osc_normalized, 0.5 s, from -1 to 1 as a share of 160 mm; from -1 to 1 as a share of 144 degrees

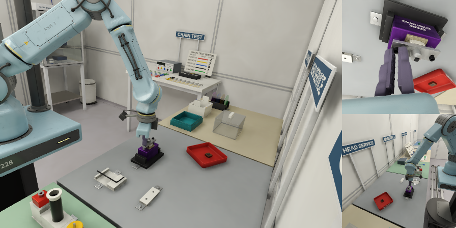R 430 302 95, 1 0 -100, -48 88 0, 6. Camera 824 -240 498, -44 81 -39, 85 51 10

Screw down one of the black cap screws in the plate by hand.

[0.025, -0.004, -0.001, -0.001, 0.002, -0.414, 1.00]
